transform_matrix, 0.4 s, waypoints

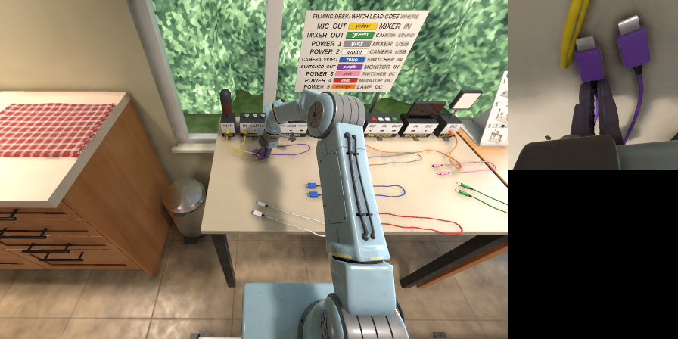R 674 133 816, -6 13 -99, 91 41 0, 5. Base. Head 0 49. Camera 18 185 1469, 66 0 -75, 0 -100 0
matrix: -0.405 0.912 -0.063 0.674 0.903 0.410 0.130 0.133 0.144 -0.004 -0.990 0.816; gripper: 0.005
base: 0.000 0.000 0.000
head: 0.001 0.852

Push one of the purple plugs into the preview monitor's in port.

matrix: -0.406 0.912 -0.064 0.663 0.901 0.411 0.139 0.125 0.153 -0.001 -0.988 0.816; gripper: 0.020
head: -0.001 0.851
